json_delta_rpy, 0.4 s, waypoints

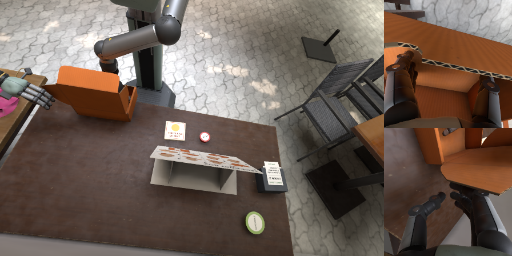R 657 -243 148, 7 73 -68, 7 68 73, 7, tips 0 -14 145, 23 12 147, 0 12 147, -23 21 147. L 494 -20 20, 18 0 -98, -19 98 -3, 126, tips 0 76 145, 23 -74 147, 0 -74 147, -23 -74 147. Base. Camera 1051 328 883, -48 9 -87, -12 98 16

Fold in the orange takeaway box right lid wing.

{"right": {"position": {"x": -65.4, "y": 3.5, "z": -1.8}, "rotation": {"roll": 4.2, "pitch": -0.4, "yaw": -0.2}, "grip": 0.07, "thumb": {"thumb_x": 0.0, "thumb_y": -0.3, "thumb_z": -0.5}, "index": {"index_x": 0.0, "index_y": -0.9, "index_z": 0.0}, "middle": {"middle_x": 0.0, "middle_y": 0.3, "middle_z": 0.1}, "ring": {"ring_x": 0.0, "ring_y": -8.1, "ring_z": 0.0}}, "left": {"position": {"x": -1.2, "y": -0.3, "z": -8.9}, "rotation": {"roll": -0.9, "pitch": -0.2, "yaw": -0.2}, "grip": 0.93, "thumb": {"thumb_x": 0.0, "thumb_y": -10.0, "thumb_z": 4.0}, "index": {"index_x": 0.0, "index_y": 8.5, "index_z": 2.9}, "middle": {"middle_x": 0.0, "middle_y": 0.5, "middle_z": 0.0}, "ring": {"ring_x": 0.0, "ring_y": 0.6, "ring_z": -0.2}}, "base": {"forward": -0.1, "left": 0.0, "turn_left": 0.0}}
